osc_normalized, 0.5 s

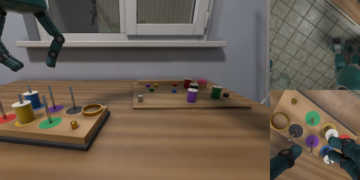R 498 -19 164, 1 1 -100, 5 100 1, 39, tips 0 -29 145, 12 28 146, -12 27 147. L 369 379 480, 0 0 -100, 0 -100 0, 126, tips 0 75 145, 12 -74 147, -12 -74 147. Base. Head -34 20. Camera 173 -52 192, 78 -53 -34, -56 -83 0

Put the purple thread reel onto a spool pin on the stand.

[-0.103, -0.366, -0.051, 0.001, 0.009, -0.532, 0.39, 0.000, 0.000, 0.000, 0.000, 0.000, 0.000, 0.000, 0.000, 0.000, 0.000, 0.000, 0.000, 0.000, 0.000, 0.000, -1.00, 0.000, 0.000, 0.000, 0.000, 0.000, 0.000, 0.000, 0.000, 0.000, 0.000, 0.000, 0.000, 0.000, 0.000]
